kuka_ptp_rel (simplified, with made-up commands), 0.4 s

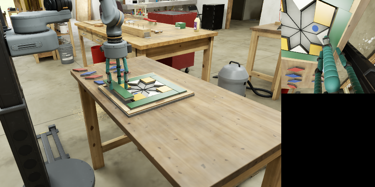R joints -20 85 49 113 -5 20 -41, 352 -257 61, 0 0 -100, -49 -87 0, 62. Torso joints 881. Base. Camera -8 -1116 451, 44 79 -43, 87 -50 -4

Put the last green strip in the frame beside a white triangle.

PTP_REL {A1 0.09, A2 -0.04, A3 1.10, A4 -0.41, A5 0.17, A6 -0.80, A7 0.18}
GRIP(57.1)
